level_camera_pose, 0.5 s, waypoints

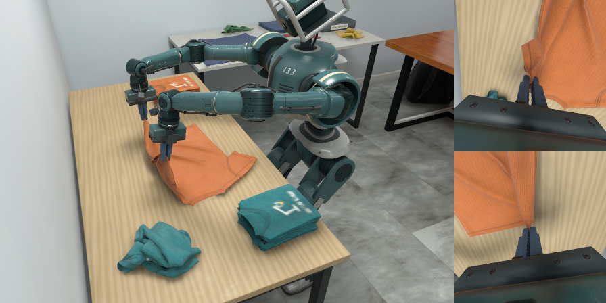R -340 718 1275, -1 100 1, -88 0 -48, 3. L -210 708 981, -16 98 -7, 87 18 47, 6. Base. Camera 1619, 0 57 82, 100 0 0
R415680569499600501412500452003 L448677495484598493587518547006 B500500500

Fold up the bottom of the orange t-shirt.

R409687565489599495413488452000 L442683492480597489585523547007
